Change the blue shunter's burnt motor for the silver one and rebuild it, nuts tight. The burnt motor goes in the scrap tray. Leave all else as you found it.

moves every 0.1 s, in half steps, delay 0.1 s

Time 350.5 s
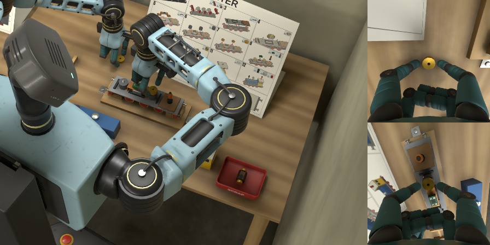C557 R490837497500600500449500414029t518478631i519523631m481481581r481512604e538778437 L465858537500600500465500406032t519524631i519476631m481519581r481488604e396776516

R497508475500354500500e511504489
R501508477500366500500e511500489
R502508479500382500500e511498489
R503506486500418500500
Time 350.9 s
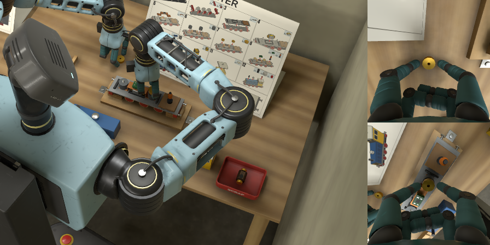C557 R490839493500600500533500406029t518478631i519523631m481481581r481512604e540778435 L465858537500600500465500406032t519524631i519476631m481519581r481488604e396776516

hold
hold
hold
R499498497
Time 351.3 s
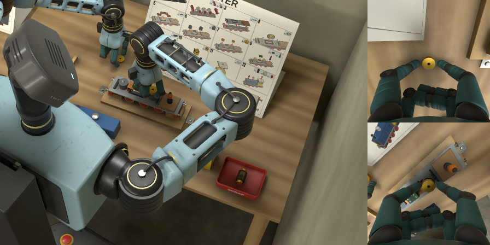C557 R490839492500600500551500414029t518478631i519523631m481481581r481512604e541778435 L465858537500600500465500406032t519524631i519476631m481519581r481488604e396776515

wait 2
Rt500506500i500492500
Ri500491500
hold
Rt500504500i500491499
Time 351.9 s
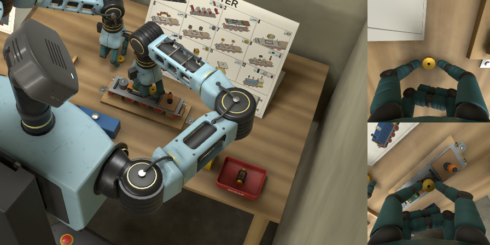C557 R490839492500600500551500414021t518481632i519519632m481481581r481512604e541778435 L465858537500600500465500406032t519524631i519476631m481519581r481488604e396776515

Rt501506499i500487497
Rt501507498i500483495
Rt501509497i500481493
Rt500510496
Rt499512495
hold
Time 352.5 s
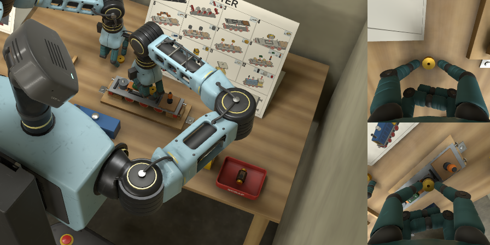C557 R490839492500600500551500414019t518482631i519518633m481481581r481512604e541778435 L465858537500600500465500406032t519524631i519476631m481519581r481488604e396776515

hold
R499500504500534500500
R496500509500570500500
R497500514500606500500
R497500518502628501500e489502511
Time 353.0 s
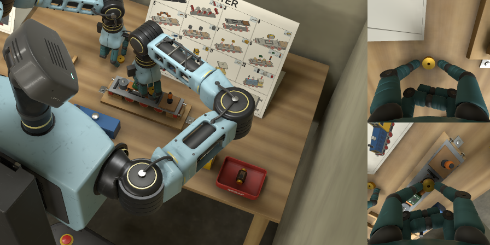C557 R490839493500600499523499403019t518482631i519518633m481481581r481512604e540778436 L465858537500600500465500406032t519524631i519476631m481519581r481488604e396776515

R501500520502638501500e490504509
R507500520502644501500e489502511
R512500518500646500500e493502506
R515500517500648500500e497500503
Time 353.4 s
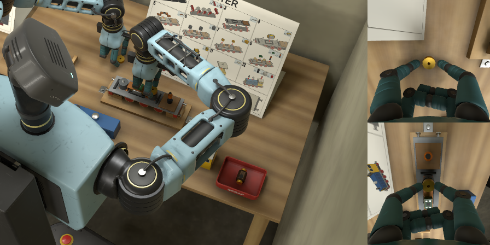C557 R490839497500600499447499415019t518482631i519518633m481481581r481512604e538779437 L465858537500600500465500406032t519524631i519476631m481519581r481488604e396776515

R519500512500648500500
R520500508501646498500
R523498502501646498500
R522498498501646498500
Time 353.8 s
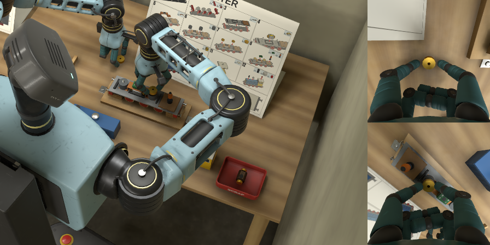C557 R493839499500600499402500481019t518482631i519518633m481481581r481512604e538779437 L465858537500600500465500406032t519524631i519476631m481519581r481488604e396776516

R522500494500648500500e511502489
R521500489500648500500e511498489
R519500484500646500500
R516500481501646498500
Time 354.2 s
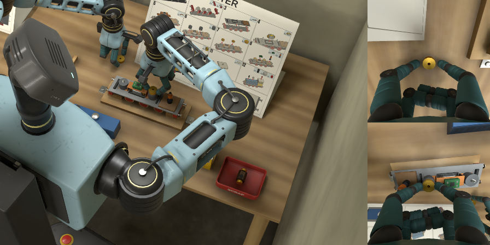C557 R497839498499600500414500551019t518482631i519518633m481481581r481512604e540779435 L465858537500600500465500406032t519524631i519476631m481519581r481488604e396776516

R512500479501646498500
R509498476500648500500e515500484
R504498474500648500500
R499498474500648500500
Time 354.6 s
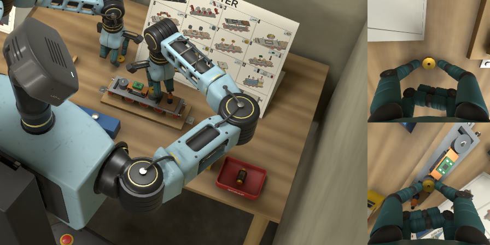C557 R499839495500600500479500598019t518482631i519518633m481481581r481512604e542780432 L465858537500600500465500406032t519524631i519476631m481519581r481488604e396776516

R492498476500646500500
R490500477500646500500e504502495
R485500479499648502500
R481498482499646502500
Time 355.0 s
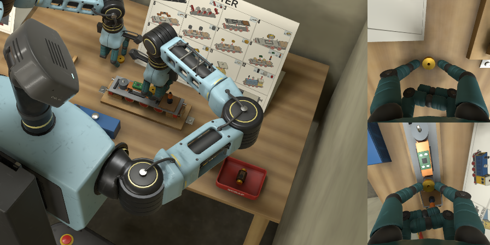C557 R498839491500600501566499575019t518482631i519518633m481481581r481512604e544780430 L465858537500600500465500406032t519524631i519476631m481519581r481488604e396776516

R482498486499636502500
R482498491500618500500
R487498495500582500500
hold
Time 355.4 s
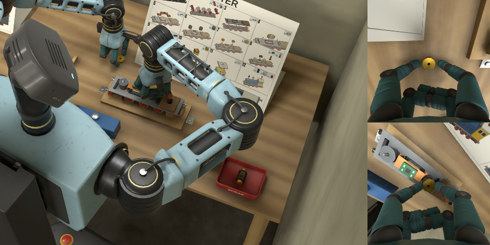C557 R495839490500600500598500517019t518482631i519518633m481481581r481512604e544782430 L465858537500600500465500406032t519524631i519476631m481519581r481488604e396776516

hold
hold
hold
hold
Rt500492500i500505500
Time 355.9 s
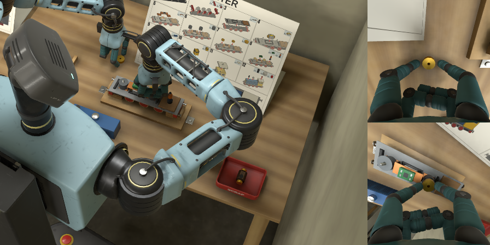C557 R495839490500600500600500510019t518482631i519518633m481481581r481512604e544782431 L465858537500600500465500406032t519524631i519476631m481519581r481488604e396776515

Rt500488500i500508500
Rt500486499i500510500
R499500497t500496500i500506500
Rt500504500i500500499
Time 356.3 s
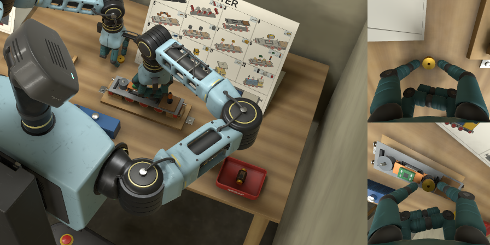C557 R495839490500600500600500510039t518470631i519525633m481481581r481512604e544782431 L465858537500600500465500406032t519524631i519476631m481519581r481488604e396776515

R499500497t500507501i500497499
Rt501505500
Ri500498499
hold
Rt500501500
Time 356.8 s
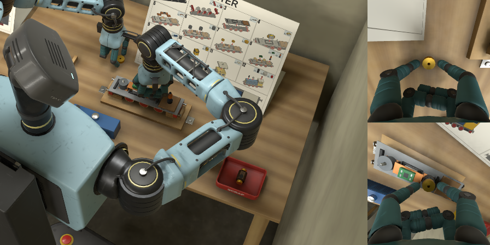C557 R495839490500600500600500510029t519477631i519523631m481481581r481512604e544782431 L465858537500600500465500406032t519524631i519476631m481519581r481488604e396776516

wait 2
R504496500500466500500e499490502
R511494500500430500500
R516490504500394500500
R519490507500374500500
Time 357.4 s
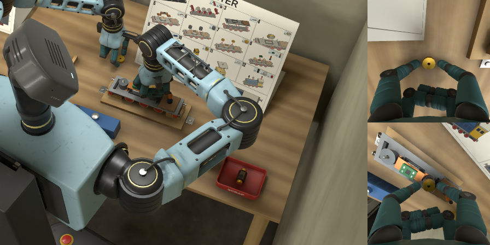C557 R496838490500600500592500539029t519477631i519523631m481481581r481512604e544780430 L465858537500600500465500406032t519524631i519476631m481519581r481488604e396776516

R516490513500362500500
R513490516500356500500e495492507
R510492519500354500500e491490512
R505496519500354500500e488494515
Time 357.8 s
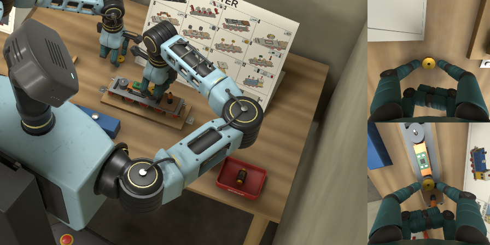C557 R498837492500600500547500588029t519477631i519523631m481481581r481512604e544780430 L465858537500600500465500406032t519524631i519476631m481519581r481488604e396776516

R501498520500354500500e488494515
R496498520500354500500
R493498519500352500500
R488498519500352500500
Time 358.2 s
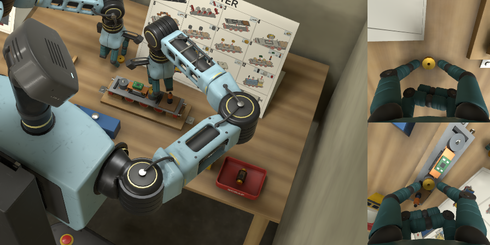C557 R498837496500600499458501591029t519477631i519523631m481481581r481512604e542779433 L465858537500600500465500406032t519524631i519476631m481519581r481488604e396776516

R483500515502352501500
R480500512502354501500e486498514
R478498506502354501500e485492516
R478498502500354500500
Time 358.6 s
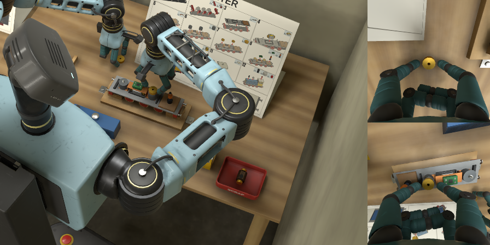C557 R496837499500600500408500540029t519477631i519523631m481481581r481512604e540779435 L465858537500600500465500406032t519524631i519476631m481519581r481488604e396776516

R477498498500352500500
R477500493500352500500
R479500488502352501500e497500503
R481500484502354501500e500498500
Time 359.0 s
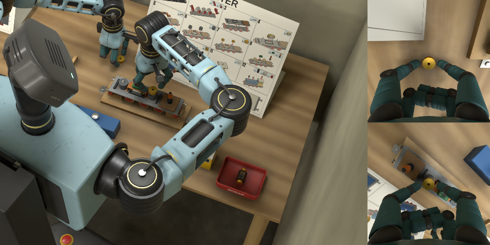C557 R492837498500600499413500450029t519477631i519523631m481481581r481512604e538779437 L465858537500600500465500406032t519524631i519476631m481519581r481488604e396776515

R484500481500354500500e500496500
R487504478500354500500e503500497
R492506476500352500500e507500494
R497508475500354500500
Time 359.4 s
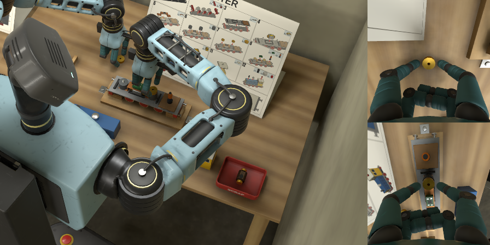C557 R490837495500600500478500403029t519477631i519523631m481481581r481512604e539778436 L465858537500600500465500406032t519524631i519476631m481519581r481488604e396776516

R501508477500364500500
R504508480500382500500
R503506486500418500500
hold
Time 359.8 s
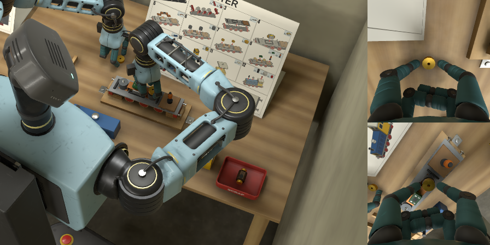C557 R490839492500600500539500408029t519477631i519523631m481481581r481512604e540779435 L465858537500600500465500406032t519524631i519476631m481519581r481488604e396776516

hold
hold
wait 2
Rt500506500i500491500
hold
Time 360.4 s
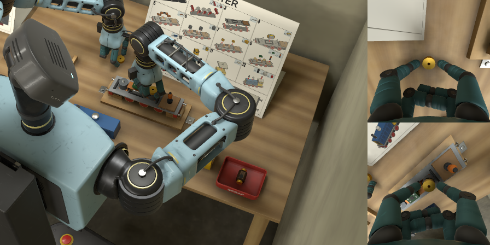C557 R490839492500600500551500414029t519478631i519523631m481481581r481512604e541779435 L465858537500600500465500406032t519524631i519476631m481519581r481488604e396776515

hold
Ri500492499
Rt500503500i500489498
R499500497t500505499i500485496
Rt500506499i500483495
Rt500507498i500482493
Rt500509497
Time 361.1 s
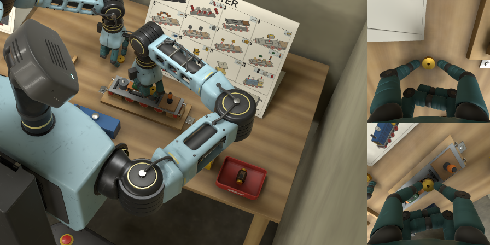C557 R490839492500600500550500414018t519482631i519516632m481481581r481512604e541779434 L465858537500600500465500406032t519524631i519476631m481519581r481488604e396776515

Rt500510496
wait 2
R497500503500534500500
R494498509500570500500e493496508
R494500515500606500500
R497500518500626500500
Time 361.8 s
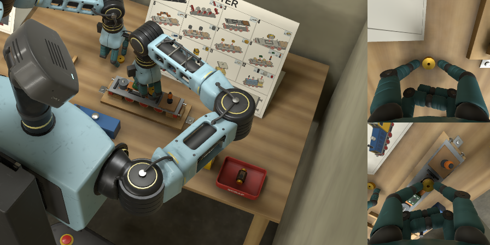C557 R490839493500600499522499402018t519482631i519516632m481481581r481512604e540779435 L465858537500600500465500406032t519524631i519476631m481519581r481488604e396776516

R501500520502638501500
R505500521502644501500e490506509
R508500518502646501500e493504506
R513500516500646500500e493502506
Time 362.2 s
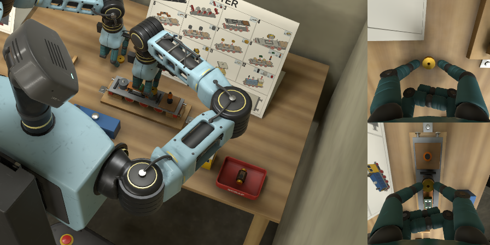C557 R490839497500600500447500415018t519482631i519516632m481481581r481512604e538780437 L465858537500600500465500406032t519524631i519476631m481519581r481488604e396776515

R516500513500646500500e497502503
R520500510500646500500t500502500i500497498
R522500504500646500500t500504500i500495497
R522500500500648500500t500505499i500494496e507502494
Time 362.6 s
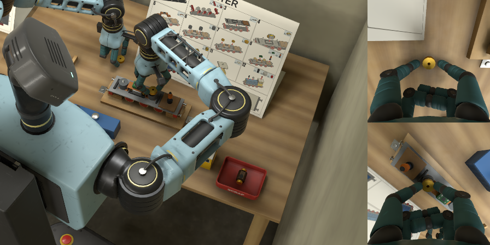C557 R493839499499600500402499481019t518481632i519517632m481481581r481512604e538780437 L465858537500600500465500406032t519524631i519476631m481519581r481488604e396776516

R521500495500648500500t500507498i500491495e510500491
R521500491500648500500t500509497i500489495e510502491
R518498486500646500500t501510496i500487495e514502486
R517498483500646500500e515502484
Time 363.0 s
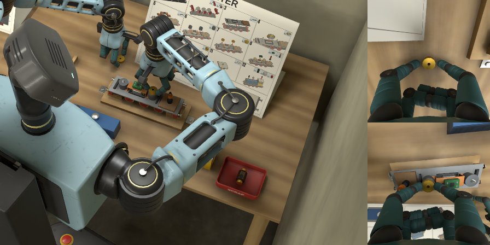C557 R497839498499600500420500560018t518482631i519516631m481481581r481512604e540780435 L465858537500600500465500406032t519524631i519476631m481519581r481488604e396776516

R512498479500646500500
R509498478500648500500t500501500i500495501
R503498475500648500500t499502500i500492501
R499500476500648500500i500491501e508504490
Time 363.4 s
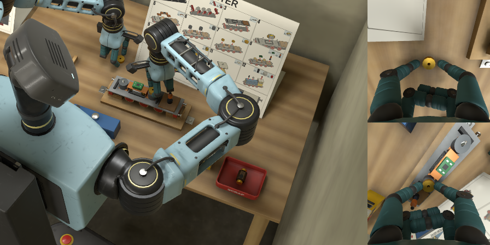C557 R499839495500600500489500599019t519481632i519517632m481481581r481512604e543781432 L465858537500600500465500406032t519524631i519476631m481519581r481488604e396776516

R494500476498648499500t499505499i500487498e509504488
R492502477500648500500t499507499i500485495e505506493
R487502478499646502500t500509498i500488495e505506493
R484502481499644502500e501508498
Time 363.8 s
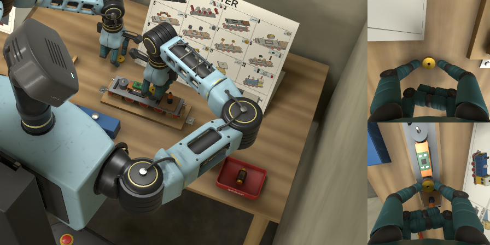C557 R498839492500600500566500575018t517481632i519516634m481481581r481512604e544781430 L465858537500600500465500406032t519524631i519476631m481519581r481488604e396776515

R482500485499636502500t502502498i500498497e497508503
R483500489498620499500t502503497i500499497e497508503
R488500493498582499500t503504496e496502505
R493500495500544500500t502506497i500495497
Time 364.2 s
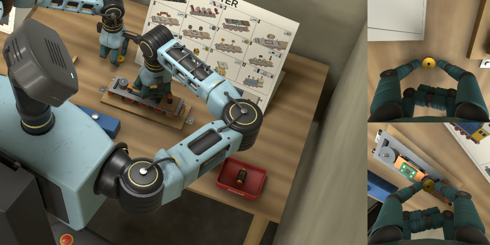C557 R495839490500600500598500517020t520482630i519518632m481481581r481512604e544782431 L465858537500600500465500406032t519524631i519476631m481519581r481488604e396776515

R497498497500518500500t501507498i500491495
Rt498507500i500487496
hold
hold
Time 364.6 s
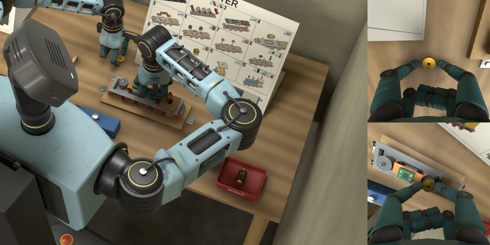C557 R495839490500600500600500509018t520483631i519517631m481481581r481512604e544782431 L465858537500600500465500406032t519524631i519476631m481519581r481488604e396776515

Rt499501500i500496500
Rt500490500i500506500
Rt501485499i500510499
Rt501485498i500508498
Rt500498499i500504499
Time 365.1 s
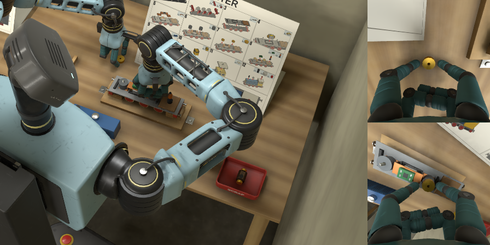C557 R495839490500600500600500509037t519471631i519524631m481481581r481512604e544782431 L465858537500600500465500406032t519524631i519476631m481519581r481488604e396776516

Rt500507500i500499500
Ri500497501
hold
hold
